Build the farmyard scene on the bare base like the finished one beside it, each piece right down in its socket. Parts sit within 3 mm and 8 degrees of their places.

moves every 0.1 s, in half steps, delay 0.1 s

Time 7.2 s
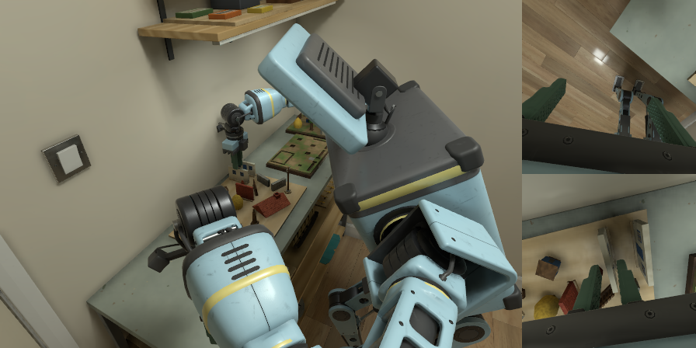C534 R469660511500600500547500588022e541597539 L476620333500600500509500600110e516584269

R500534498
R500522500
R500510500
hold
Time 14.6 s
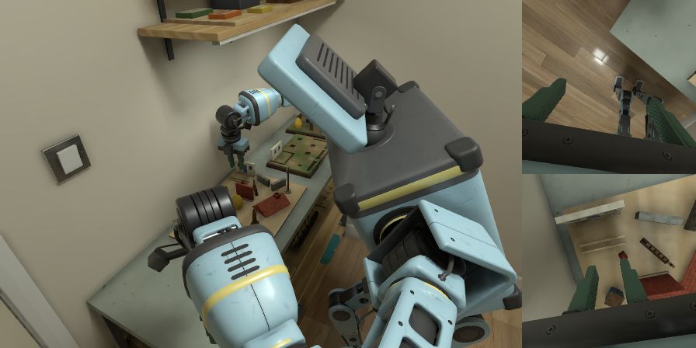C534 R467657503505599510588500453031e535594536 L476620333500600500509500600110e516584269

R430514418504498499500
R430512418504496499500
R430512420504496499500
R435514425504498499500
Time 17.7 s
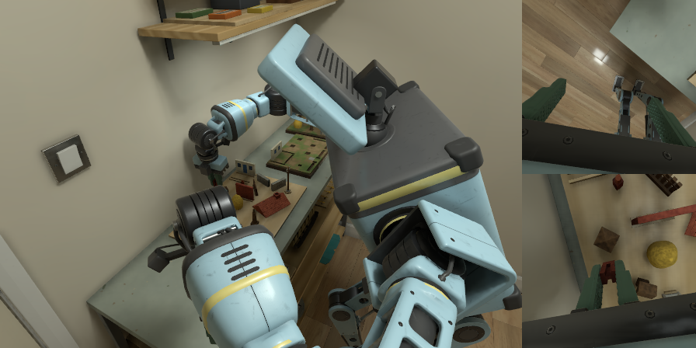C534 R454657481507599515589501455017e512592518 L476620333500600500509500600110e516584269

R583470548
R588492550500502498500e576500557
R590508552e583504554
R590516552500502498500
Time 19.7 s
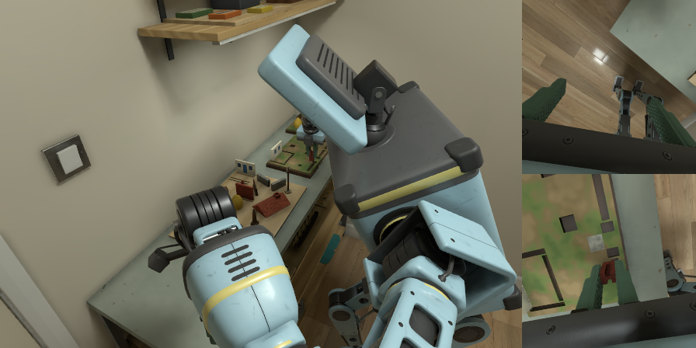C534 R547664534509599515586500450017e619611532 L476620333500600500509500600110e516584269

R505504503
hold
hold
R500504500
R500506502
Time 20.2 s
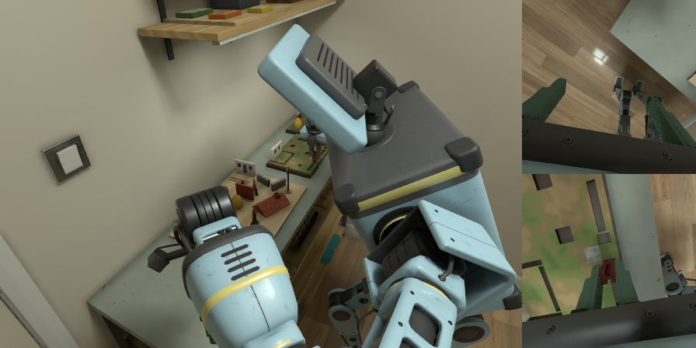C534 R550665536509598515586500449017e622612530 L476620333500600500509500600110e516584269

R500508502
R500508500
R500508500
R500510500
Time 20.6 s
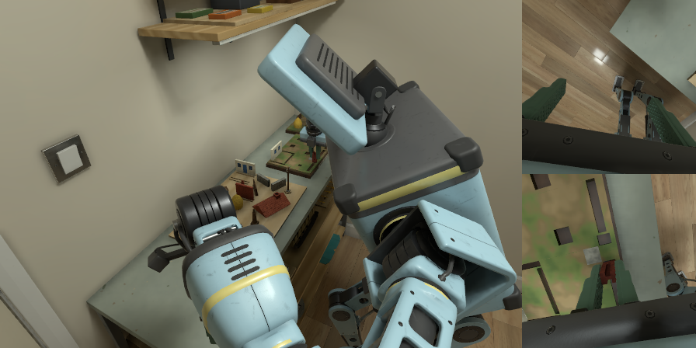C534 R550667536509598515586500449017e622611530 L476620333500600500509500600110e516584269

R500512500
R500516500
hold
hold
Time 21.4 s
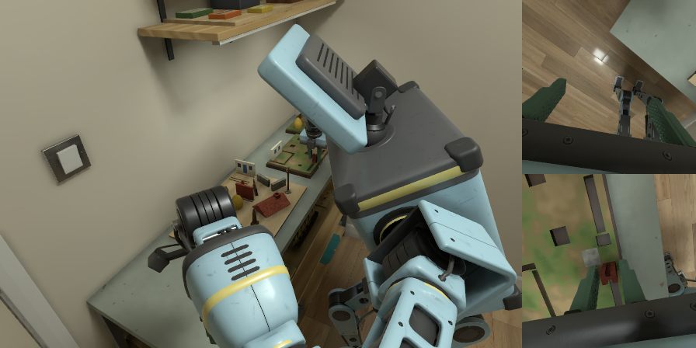C534 R550669536509599515586500449027e622611530 L476620333500600500509500600110e516584269

hold
R500494500
R500486500502500500500
R500472500e500506498
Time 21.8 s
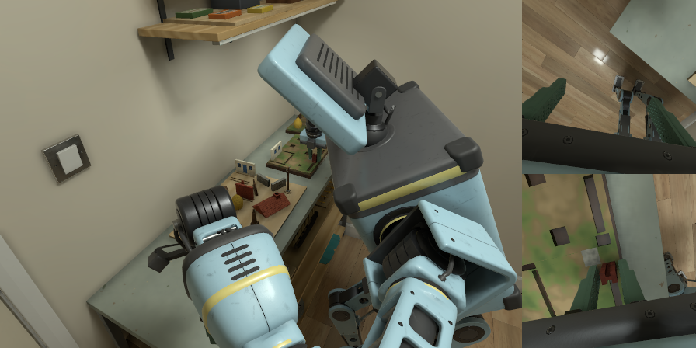C534 R550669536509599515586500449026e622611530 L476620333500600500509500600110e516584269

R498460500e498500501
R489444493e489482512
R476434481498500500500e474460520 Le500498500
R450446460498500501500e449450536
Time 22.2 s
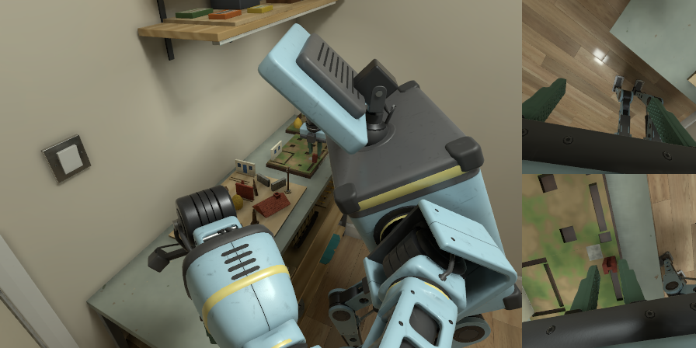C534 R549660535508598516586501449026e621610531 L476620333500600500509500600110e516584269

R429466440496498501497
R419474430495498503500
R422478426495498503500
R429478424495498503500
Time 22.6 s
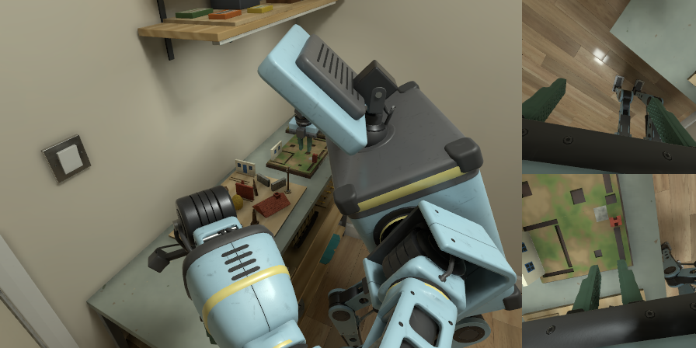C534 R535651524507599513587501450023e605603540 L476620333500600500509500600110e516584269

R430476420495498503497
R433476417495498503500
R437478416495498503500
R438482412495498503500
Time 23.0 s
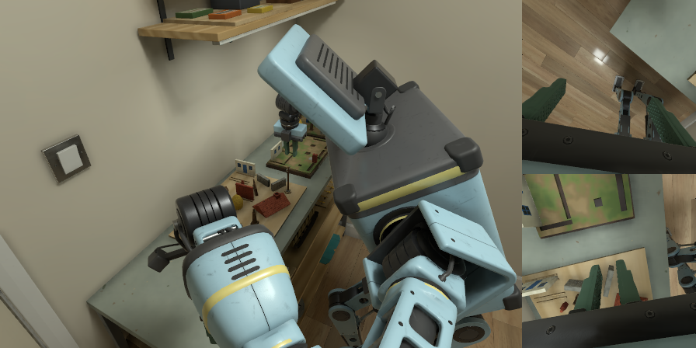C534 R520646507505599510587500451020e579601546 L476620333500600500509500600110e516584269

R441488410495498503500e379486487
R445502407495498503500e387486481
R447518408495498503500
R449528408495498503500
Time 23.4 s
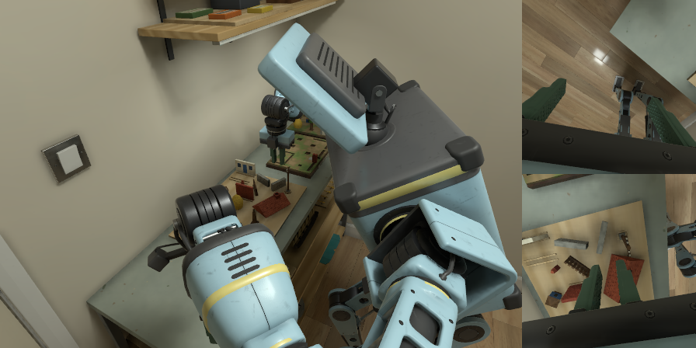C534 R507644487503600507588500452020e553599543 L476620333500600500509500600110e516583269

R449530408495498503500
R453532409495498503500
R454532407495498503500e409508444
R455532410495498503500e418508442
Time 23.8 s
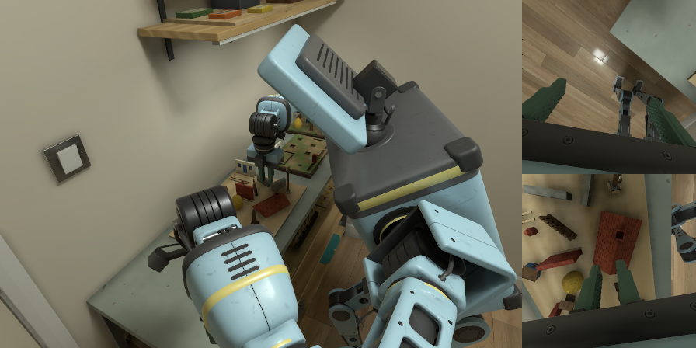C534 R496650467502600504589500454020e530601533 L476620333500600500509500600110e516584269

R458528415495498503500
R468522434
R477516455498498501500
R490508477498500501500
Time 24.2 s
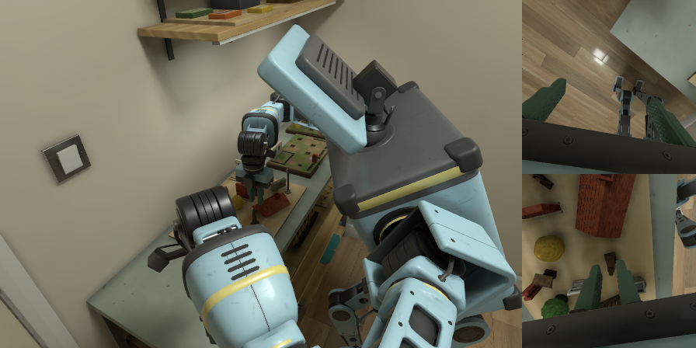C534 R488656449501600501589500455020e514603521 L476620333500600500509500600110e516584269

R498502493
hold
hold
R500514502
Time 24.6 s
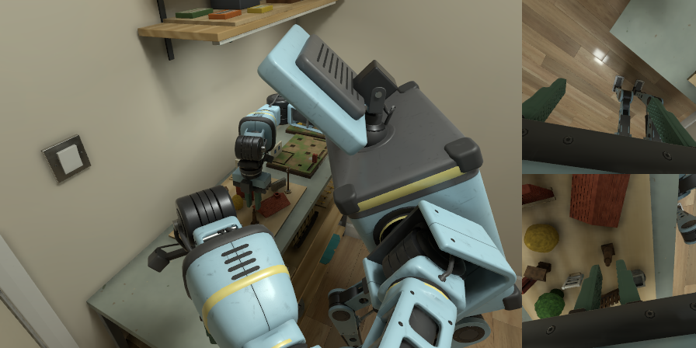C534 R486657446500600500589500455020e512604518 L476620333500600500509500600110e516584269

R500524502
R500522502
R500514502
R500510502
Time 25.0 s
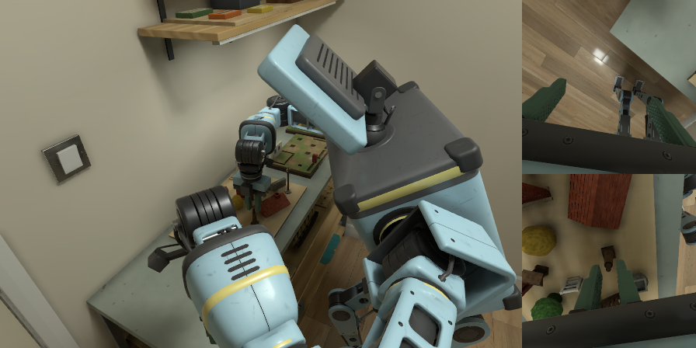C534 R486661446500600500589500455020e512606519 L476620333500600500509500600110e516584269

R500510500
R500508500500498500500
hold
hold
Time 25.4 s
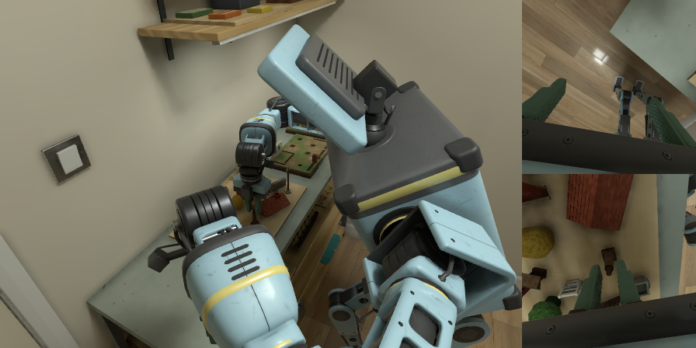C534 R486663447500600500589500455020e512607519 L476620333500600500509500600110e516584269

R500500500500500500479
hold
hold
hold
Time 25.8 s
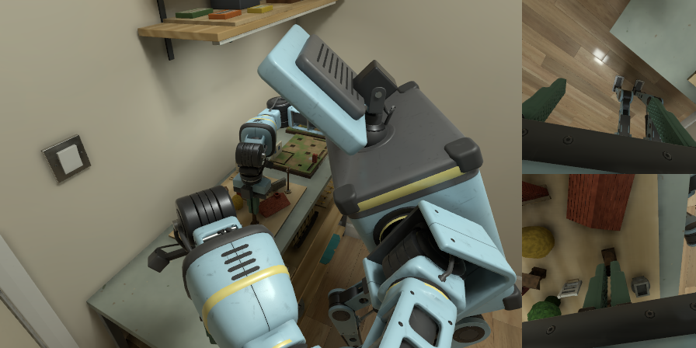C534 R486663447500600500590500456006e512607519 L476620333500600500509500600110e516584269

hold
hold
R500478502
R502452507
R508432525
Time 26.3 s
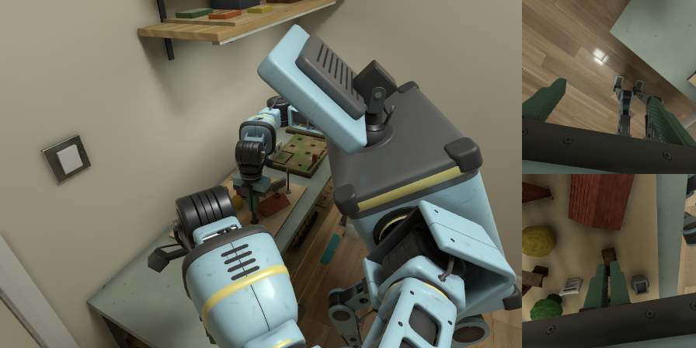C534 R486660447500600500590500456006e512606519 L476620333500600500509500600110e516584269

R517428548e538458537
R523446570500502500500
R529470586
R533492595
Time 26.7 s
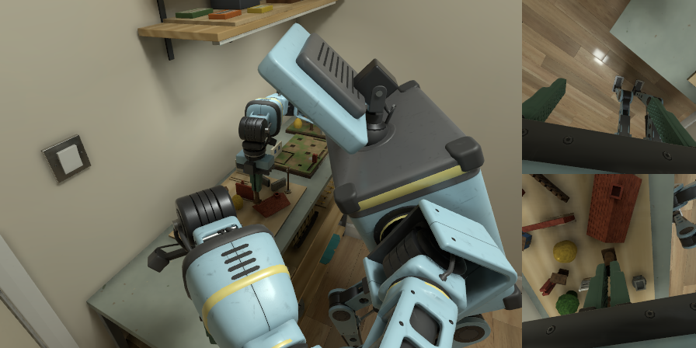C534 R490647459500600500589500455006e520599526 L476620333500600500509500600110e516583269

R534504600500502500500
R534508600
R534508600500502498500
R533508597
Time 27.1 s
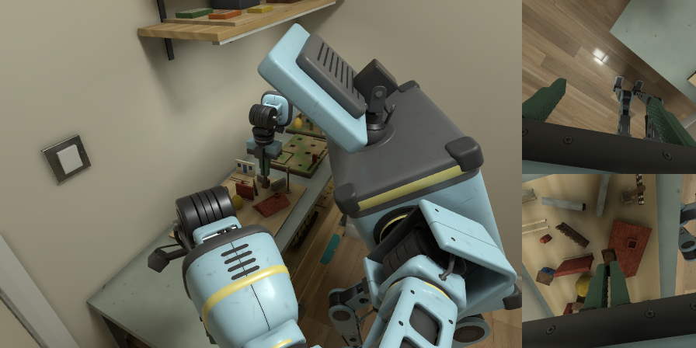C534 R497648480499600500589500454006e542601540 L476620333500600500509500600110e516584269

R533508597
R532508599500502500500
R534508600
R535508598
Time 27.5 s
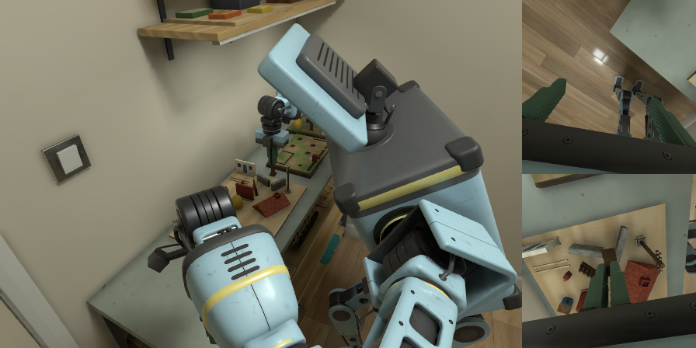C534 R505649502500600499588500453006e565602545 L476620333500600500509500600110e516584269

R533506597502502500500
R532508599e578502495
R533508597e566506494
R535508598500502500500e556506490
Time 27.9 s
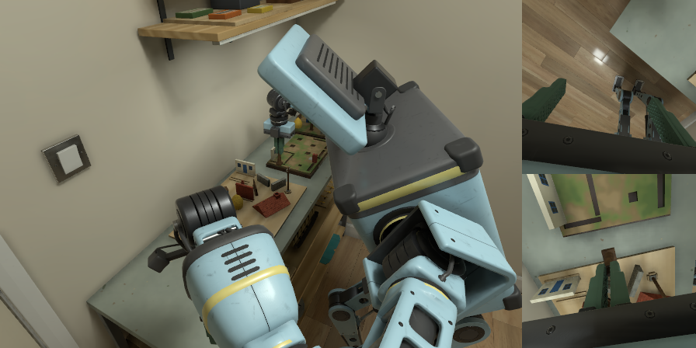C534 R512651523500600500588500452006e584601545 L476620333500600500509500600110e516584269

R534506600
R534508600
R533508597
R533508597502502500500
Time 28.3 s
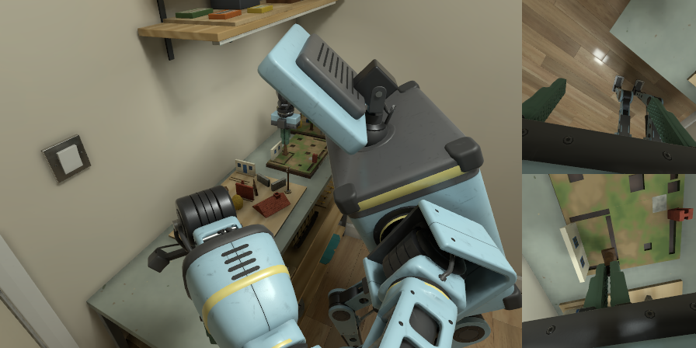C534 R520653545500600499587500451006e596601543 L476620333500600500509500600110e516584269

R533508597e518502494
R533508595500502498500e511506497
R529510586e500504500
R523516564
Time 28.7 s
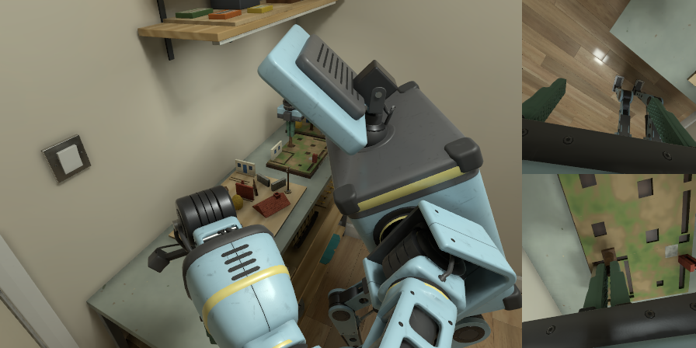C534 R527654566500600499587500450006e600602542 L476620333500600500509500600110e516584269

R515520539
R506512518
hold
R498500500502500500500
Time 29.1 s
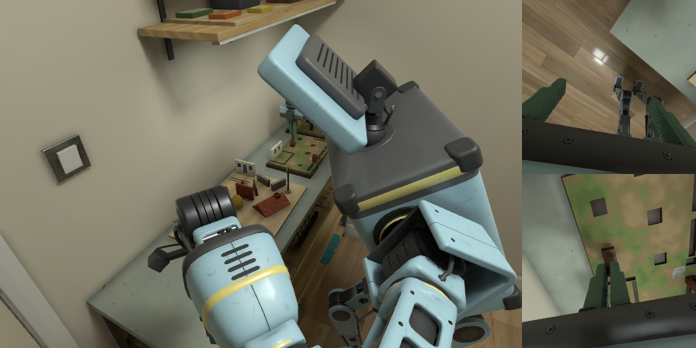C534 R529657573500600499587500450006e599602542 L476620333500600500509500600110e516584269

hold
R500500500
R498502500
R499506498
R499508498
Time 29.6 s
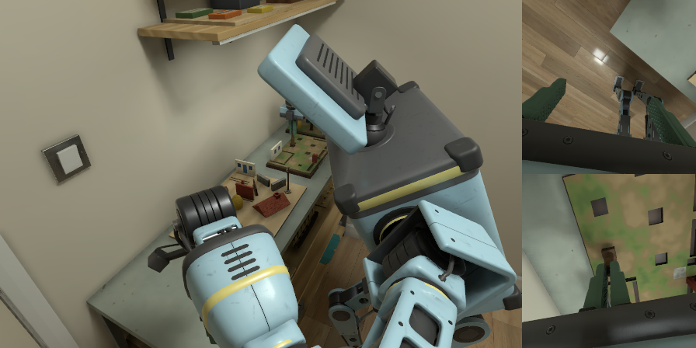C534 R529658573500600500587500450006e599602542 L476620333500600500509500600110e516584269

R500508500500502500500
R500508500
R500510500
R500510500
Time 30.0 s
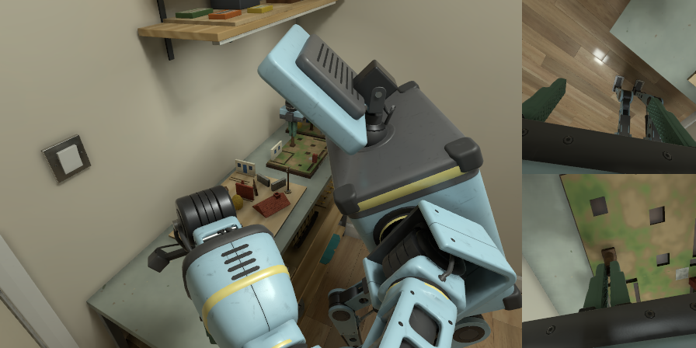C534 R529659573500600500586500449006e599601542 L476620333500600500509500600110e516584269

R500510500
R500506500
hold
R500502500
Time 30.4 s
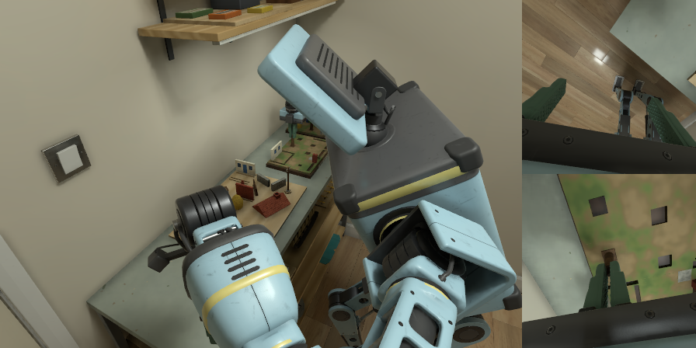C534 R529661573500600500586500449006e599601542 L476620333500600500509500600110e516584269

hold
R500502500500500500510
R500502500500500500509
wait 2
R500500500
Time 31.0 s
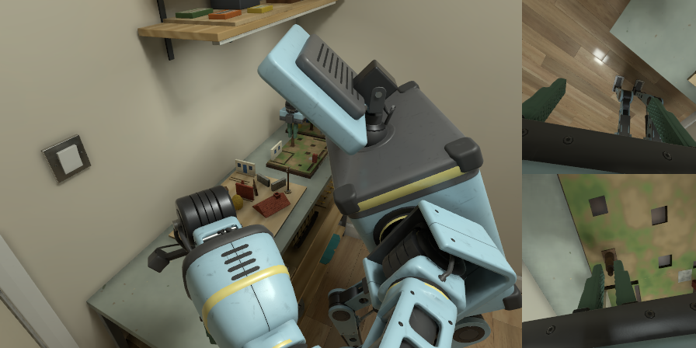C534 R529661573500600500586500449015e599601542 L476620333500600500509500600110e516584269

R500496500
R500488500
R498472500
R495462497500496500500
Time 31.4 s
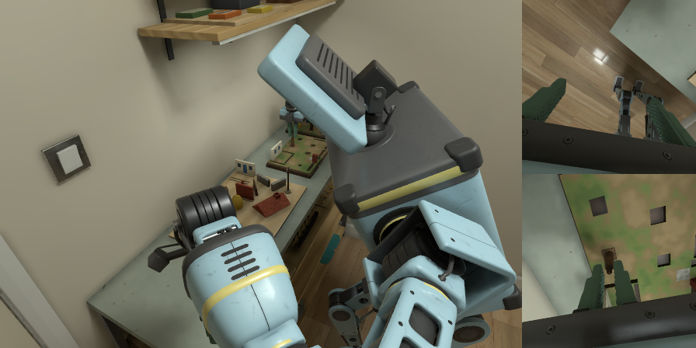C534 R529659573500600500586500449015e599601542 L476620333500600500509500600110e516584269

R480462482500484500500
R465470468500470500503
R459486460500464500500
R457498458500462500500
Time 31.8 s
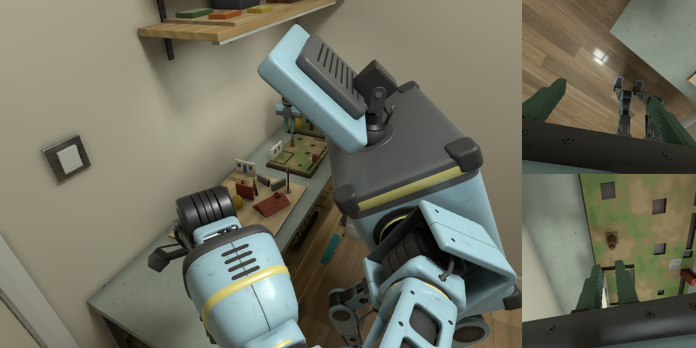C534 R524652568500600500593500463018e597601542 L476620333500600500509500600110e516584269

R457504460500462500500
R457506460500462500500
R457506460498464500500
R457504460498464500503
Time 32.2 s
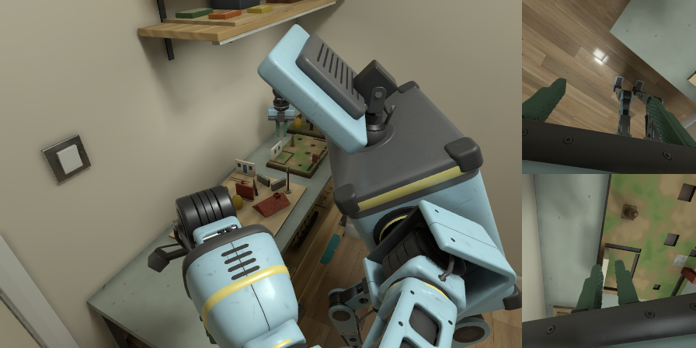C534 R515653559500600500600500491018e591601544 L476620333500600500509500600110e516584269

R457504460500462500500
R459506460500462500500
R459506460500464500500
R459504460500464500500
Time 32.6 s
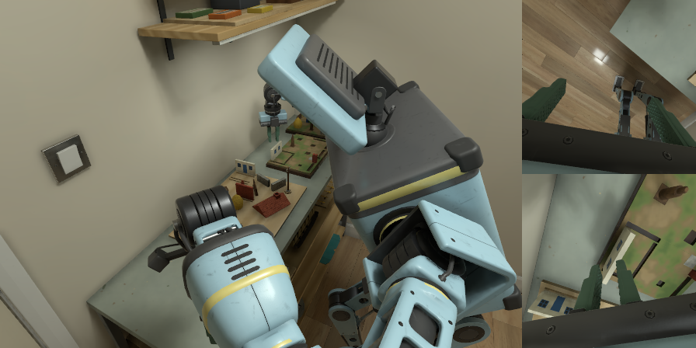C534 R505654551500600500598500519021e583601545 L476620333500600500509500600110e516584269

R457504458500462500500
R457506460500462500500
R457506460500462500500
R457506460500464500500
